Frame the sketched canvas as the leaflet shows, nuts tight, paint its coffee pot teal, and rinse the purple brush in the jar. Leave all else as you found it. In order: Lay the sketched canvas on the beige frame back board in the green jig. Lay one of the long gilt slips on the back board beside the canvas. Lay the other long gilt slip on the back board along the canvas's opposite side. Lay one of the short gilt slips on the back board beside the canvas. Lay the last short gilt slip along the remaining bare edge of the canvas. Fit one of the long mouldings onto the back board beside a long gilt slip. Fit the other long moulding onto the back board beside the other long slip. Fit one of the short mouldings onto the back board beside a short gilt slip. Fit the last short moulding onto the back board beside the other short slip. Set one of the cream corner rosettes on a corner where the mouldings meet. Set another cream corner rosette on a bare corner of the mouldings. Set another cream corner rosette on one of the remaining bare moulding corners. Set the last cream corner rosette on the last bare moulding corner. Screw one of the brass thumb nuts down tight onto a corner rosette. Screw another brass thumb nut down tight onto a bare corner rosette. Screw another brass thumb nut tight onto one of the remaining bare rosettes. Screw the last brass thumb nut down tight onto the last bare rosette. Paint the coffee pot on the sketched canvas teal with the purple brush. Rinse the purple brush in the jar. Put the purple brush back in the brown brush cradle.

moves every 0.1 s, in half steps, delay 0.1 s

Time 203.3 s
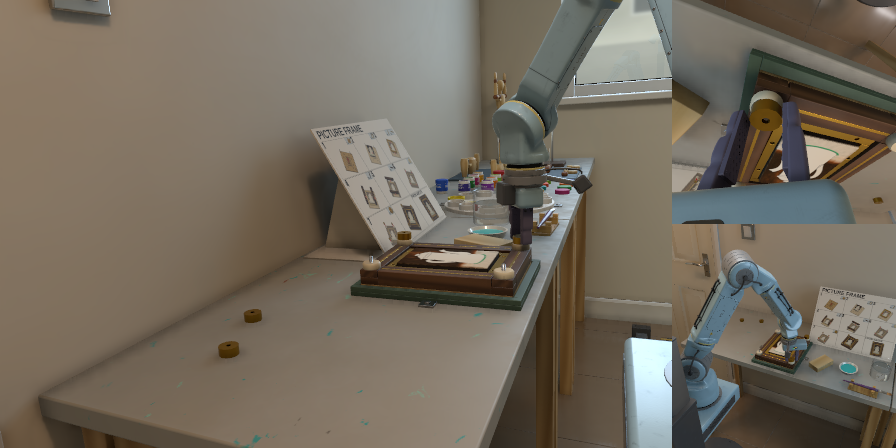C512 R578563482500600500521500402032e607450439

R513500507502388500500
R510500509500390500500
R507500512500388500500
R507500514500386500500
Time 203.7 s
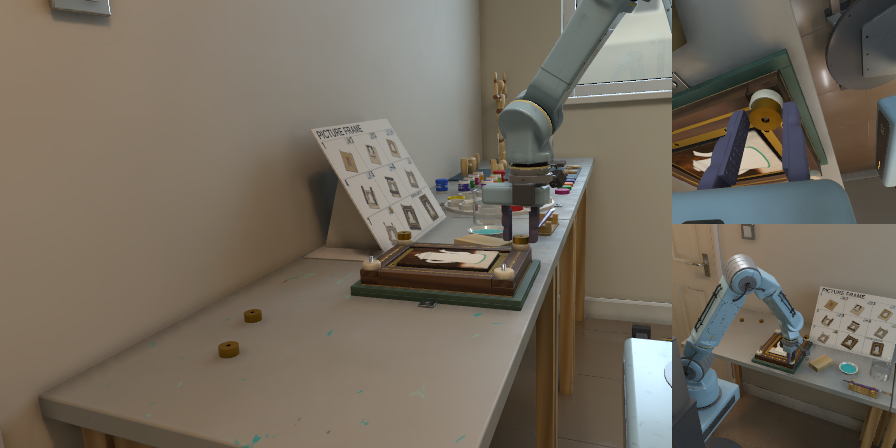C512 R581563484500600500588500452032e615451441

R502500515500392500500
R499500514500408500500
R498500510500426500500
R499500504500460500500
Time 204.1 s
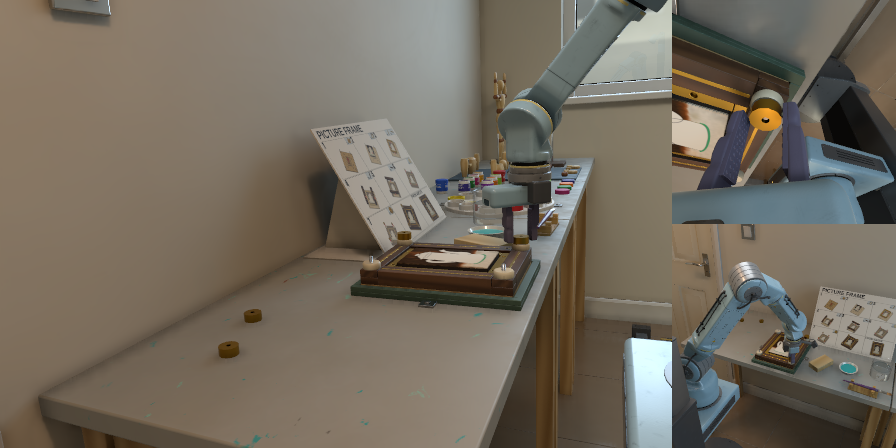C512 R581563487500600500597500525032e622455445

R501500502500488500500
hold
hold
hold
hold
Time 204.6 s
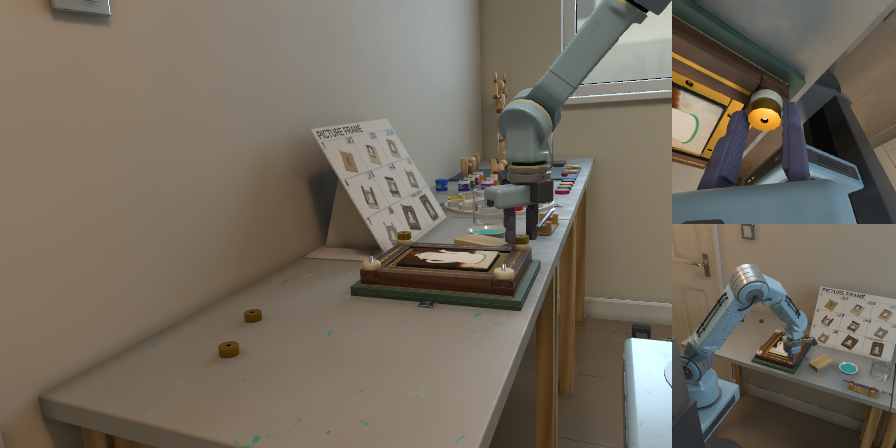C512 R581563487500600500593500536032e624456447

hold
R496498499500486500500
R494498500500474500468
R496500501500482500500
R498500500500494500500
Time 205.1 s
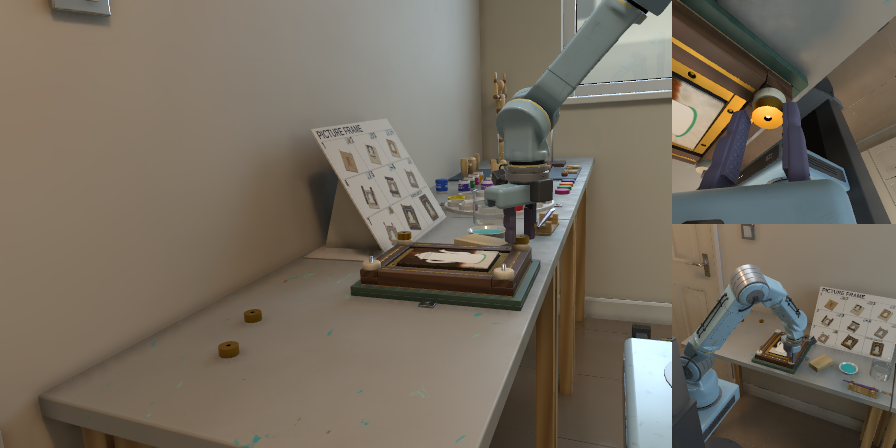C512 R580563487500600500589500546028e624456447

hold
hold
hold
R500500500500504500500
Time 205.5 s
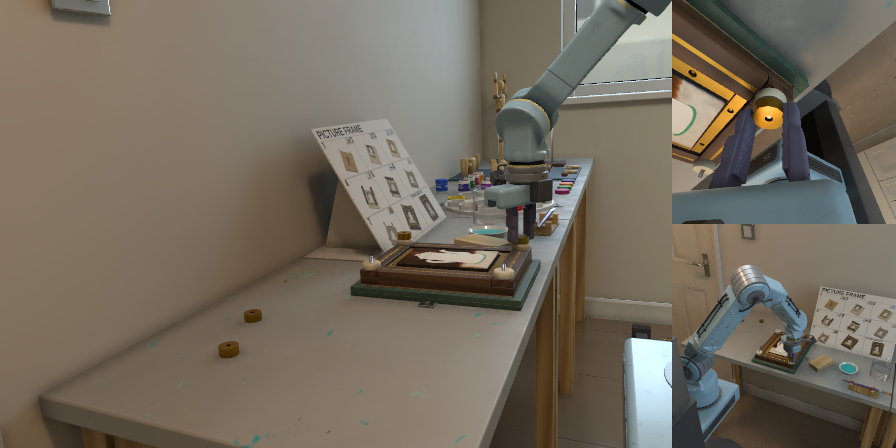C512 R580563487500600500588500547025e624456447

R500500498498524500500
R501500494498550500500e491494494
R502500490500578500500
R501500488500600500500
